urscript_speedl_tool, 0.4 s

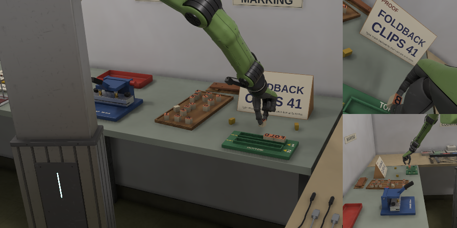R 270 728 1551, 2 100 -6, 61 4 79, 9, tips 16 29 124, 16 62 125, 7 45 62, -11 43 55. Base. Camera 813, -3 41 91, 100 6 0

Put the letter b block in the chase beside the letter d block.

speedl(in_tool([-0.004, -0.042, 0.026, -0.06, -0.02, -0.26]), a=5)
rq_move(255)
set_thumb([0.000, 0.000, 0.000])
set_index([0.000, 0.000, 0.000])
set_middle([0.000, 0.000, 0.000])
set_ring([0.000, 0.000, 0.000])
set_base([0.000, 0.000, 0.000])
